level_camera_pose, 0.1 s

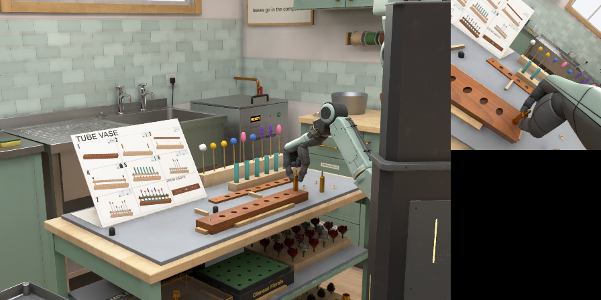R 232 498 1803, -4 100 0, -70 -3 71, 3, tips 15 39 148, 24 68 150, 8 54 84, -13 50 75. Base. Camera 592, 0 22 98, 100 1 0
R558624701496600500430497571003t500500500i500500500m500500500r500500500 B500500500

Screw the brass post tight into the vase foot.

R558624701496600500430497571001t508514496i501487495m500500499
